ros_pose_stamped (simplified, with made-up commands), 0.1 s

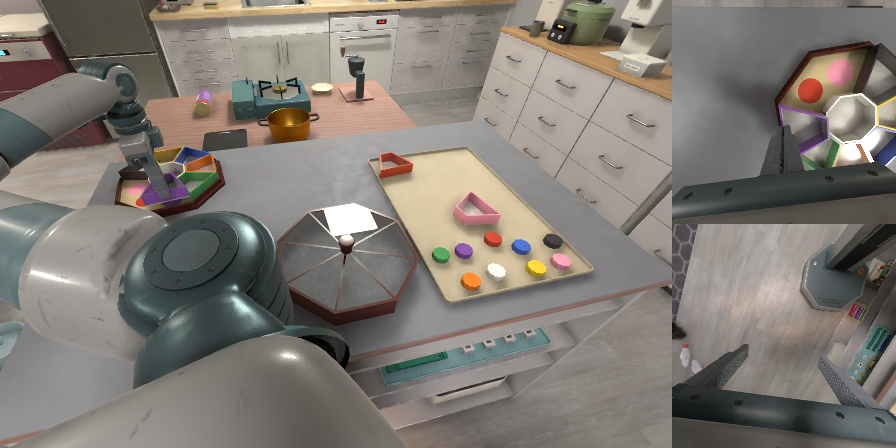R 437 -394 294, 0 0 -100, 0 100 0, 128. L -3 799 66, 0 0 -100, 10 99 0, 2. Base. Head 62 44. Camera 89 73 537, 34 63 -70, 88 -47 0
right_pose: {position: {x: 0.4368, y: -0.3938, z: 0.2944}, orientation: {x: 0.000, y: -1.000, z: 0.000, w: 0.001}}
right_gripper: {position: 0.1280}
left_pose: {position: {x: -0.0027, y: 0.7993, z: 0.0663}, orientation: {x: -0.052, y: -0.999, z: 0.002, w: 0.000}}
left_gripper: {position: 0.0025}
base: {forward: 0.0000, left: 0.0000, turn_left: 0.000}
head: {pan: 1.083, tilt: 0.770}

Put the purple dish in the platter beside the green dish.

right_pose: {position: {x: 0.4368, y: -0.3939, z: 0.2944}, orientation: {x: 0.000, y: -1.000, z: 0.000, w: 0.002}}
left_pose: {position: {x: -0.0019, y: 0.8028, z: 0.0519}, orientation: {x: -0.052, y: -0.999, z: 0.001, w: 0.000}}
left_gripper: {position: 0.0032}
base: {forward: 0.0000, left: 0.0001, turn_left: 0.000}
